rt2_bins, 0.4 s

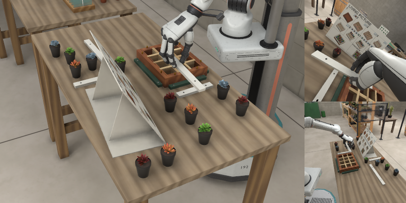R 465 449 128, 0 1 -100, 94 35 1, 22, tips 21 41 177, 34 85 179, 9 85 177, -14 60 80, -31 59 72. Base. Camera 750 1745 914, -11 -79 -60, -99 13 1

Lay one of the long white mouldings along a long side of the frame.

0 167 66 128 128 128 128 241 128 128 128 128 128 128 128 128 128 128 128 128 128 128 128 128 128 128
